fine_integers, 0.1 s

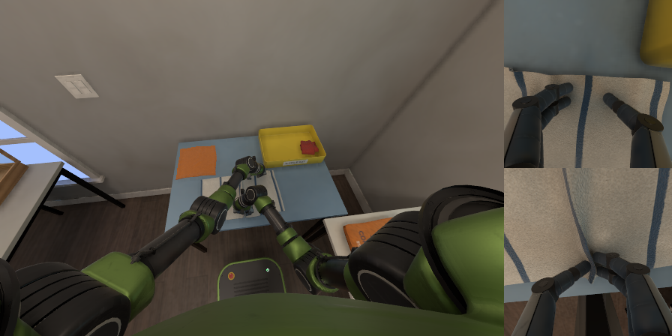R 416 -6 798, 0 -2 -100, -3 -100 2, 3, tips 0 -4 142, 12 15 146, -12 17 145. L 636 -105 803, 26 4 -97, 2 -100 -3, 45, tips 0 31 146, 12 -30 147, -12 -32 147. Base. Head -8 56. Camera 103 -10 1698, 55 -8 -83, -14 -99 0
41632,-613,79818,31246,-462,-31,343,0,-441,14163,1152,1476,14571,-1151,1749,14480,63561,-10498,80312,-30814,-230,-4032,4484,0,3082,14559,1151,-2975,14653,-1151,-3248,14701,0,0,0,-1378,9783

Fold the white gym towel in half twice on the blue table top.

41651,-669,79716,31255,-456,-59,0,0,19,13965,1152,731,14326,-1151,1267,14328,63525,-8661,82408,-30926,-98,-3196,4374,0,3077,14562,1152,-2994,14650,-1152,-2945,14697,15,-9,-1,-1388,9777
